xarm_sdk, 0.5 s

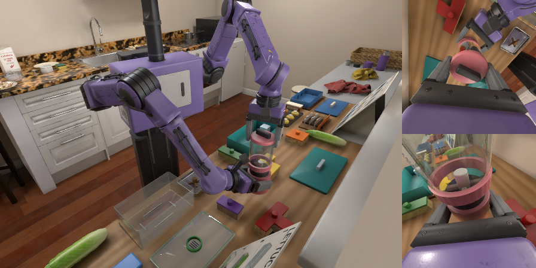R 512 130 94, 5 92 -38, 100 -5 0, 83. L 511 126 254, -1 0 -100, -88 -47 1, 77. Base. Camera 919 -370 652, -72 47 -52, 56 83 -3
right.set_servo_cartesian([512.0, 130.1, 94.3, -180.0, -67.8, 86.9])
right.set_gripper_position(748)
left.set_servo_cartesian([510.9, 126.1, 253.8, 179.5, 0.0, -62.1])
left.set_gripper_position(696)
base.move(0.0, 0.0, 0.0)

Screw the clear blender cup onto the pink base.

right.set_servo_cartesian([511.7, 130.0, 95.2, -180.4, -67.9, 87.3])
right.set_gripper_position(579)
left.set_servo_cartesian([510.6, 127.1, 235.2, 179.6, 0.0, -62.2])
left.set_gripper_position(579)
